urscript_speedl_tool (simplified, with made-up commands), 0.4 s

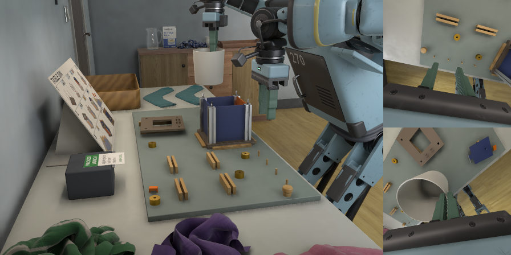R 74 150 1296, -2 100 -4, 36 4 93, 4. L 178 252 850, 0 100 0, -20 0 98, 38. Base. Camera 449, -1 32 95, 100 2 0

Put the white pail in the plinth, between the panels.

right: speedl(in_tool([-0.172, -0.145, 0.010, 0.01, 0.01, 0.42]), a=5)
right: rq_move(245)
left: speedl(in_tool([0.000, 0.000, 0.000, 0.00, 0.00, 0.00]), a=5)
left: rq_move(166)
set_base([0.000, 0.000, 0.000])
